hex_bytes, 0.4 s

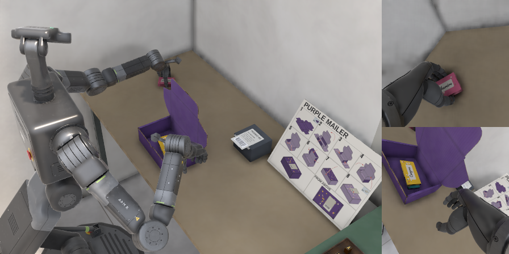R -9 1259 1185, 0 100 -1, 49 1 87, 52, tips 15 13 124, 21 80 125, 4 80 125, -12 81 121, -28 82 109. L -121 1369 1860, 12 99 -1, -6 0 -100, 56, tips 15 -12 125, 21 -82 125, 4 -82 125, -13 -81 122, -28 -83 109. Base. Camera 2166, 0 67 74, 100 0 0

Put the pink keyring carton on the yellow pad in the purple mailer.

80080080080080080074D800800800800800800800800800800800800800800800800800800800800800A358126E37B98008917F180D84E7FE80081D7F48018297FF800800800
